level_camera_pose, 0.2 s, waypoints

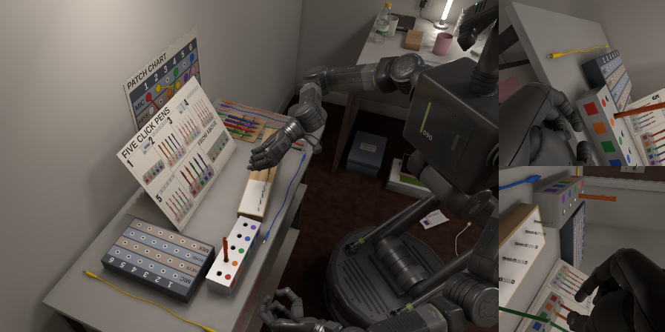R 11 789 814, -80 58 15, -23 -7 -97, 4, tips 15 33 124, 15 61 125, 7 44 74, -10 41 65, -21 39 59. L 58 853 431, -36 2 93, 87 -36 35, 4, tips 17 -33 107, 18 -61 108, 6 -43 75, -10 -40 66, -21 -39 60. Base. Camera 1695, 0 70 71, 100 0 0
R503697454420558515477493403004t500500500i500500500m500500500r500500500l500500500 L514713358464502593587464535004t500500500i500500500m500500500r500500500l500500500 B500500500

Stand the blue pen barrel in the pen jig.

R504697469429569511475490404004l501500499 Li499500500m500499500l501500500
